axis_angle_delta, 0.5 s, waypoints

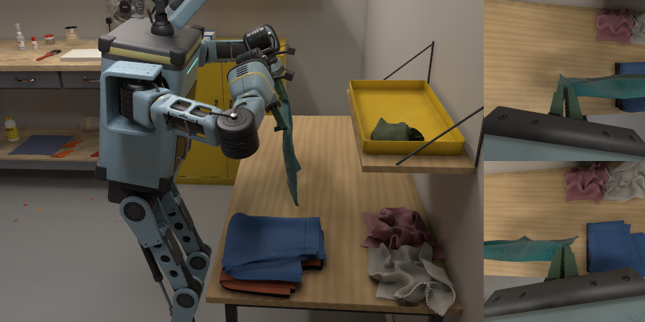R 395 -109 1121, 40 8 -91, 20 -98 0, 4. L 393 132 1122, 39 -9 -91, -22 -98 0, 6. Base. Camera 452 -1548 1717, -11 89 -45, 99 11 -4

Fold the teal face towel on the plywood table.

right position: 0.0 0.0 0.0; rotation: 0.52 -0.84 -0.15 0.2; gripper: 0.0
left position: 0.0 0.0 0.0; rotation: -0.75 0.38 -0.53 0.1; gripper: 0.7
base: 0.0 0.0 0.0
